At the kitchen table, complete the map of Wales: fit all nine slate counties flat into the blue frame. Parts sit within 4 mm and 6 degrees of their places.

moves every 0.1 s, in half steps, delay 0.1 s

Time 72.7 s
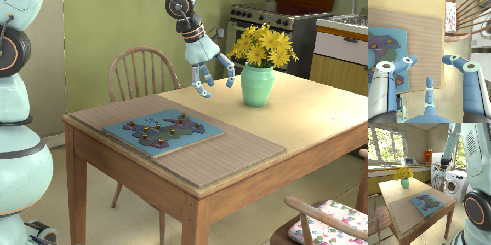C522 R530600563542590511529498404059t500462646i533519646m468518646e435490550

done
